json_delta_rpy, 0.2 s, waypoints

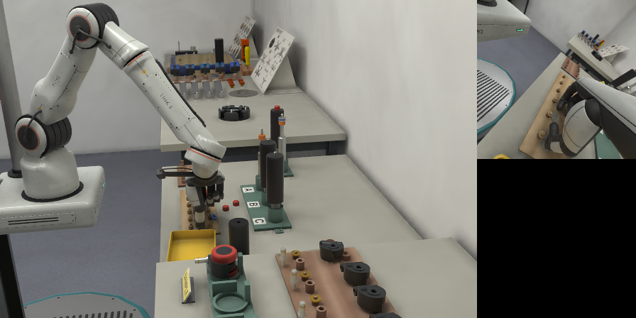R 469 -105 6, 0 3 -100, -1 100 3, 19, tips 24 38 155, 24 95 157, 9 62 105, -14 57 94, -30 55 84. Base. Camera 425 -1483 701, 11 93 -35, 99 -13 -3

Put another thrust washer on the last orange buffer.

{"arm": {"position": {"x": -0.2, "y": 0.1, "z": -1.2}, "grip": 0.08, "thumb": {"thumb_x": 0.0, "thumb_y": 5.0, "thumb_z": 0.0}, "index": {"index_x": 0.0, "index_y": -5.0, "index_z": 0.0}, "middle": {"middle_x": 0.0, "middle_y": 0.0, "middle_z": 0.1}, "ring": {"ring_x": -0.1, "ring_y": 0.0, "ring_z": 0.2}, "little": {"little_x": -0.2, "little_y": 0.1, "little_z": -0.4}}}
